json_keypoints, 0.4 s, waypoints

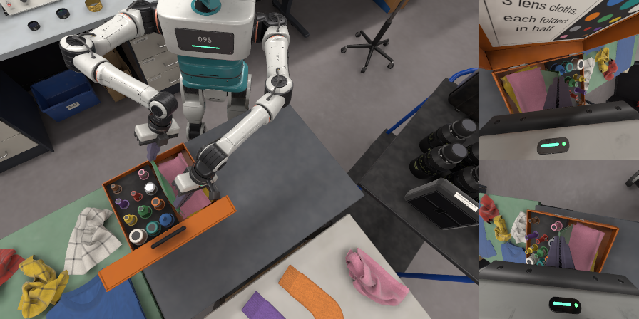R 533 -158 1017, 26 -34 -91, -55 72 -42, 2. L 692 -34 1014, 34 -46 -82, 49 -66 57, 2. Base. Camera 863 147 1849, -39 1 -92, -8 100 5
{"right": {"points": [501.9, -117.5, 1125.5, 538.7, -165.9, 1021.5, 526.5, -149.8, 1012.1]}, "left": {"points": [650.7, 20.9, 1112.8, 697.3, -41.4, 1020.8, 686.4, -26.7, 1008.0]}, "base": [0.0, 0.0, 0.000]}

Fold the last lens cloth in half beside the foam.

{"right": {"points": [509.9, -127.8, 1118.3, 546.8, -176.3, 1014.3, 534.5, -160.0, 1004.8]}, "left": {"points": [658.7, 9.5, 1106.0, 705.2, -52.2, 1013.6, 695.4, -39.1, 1002.1]}}
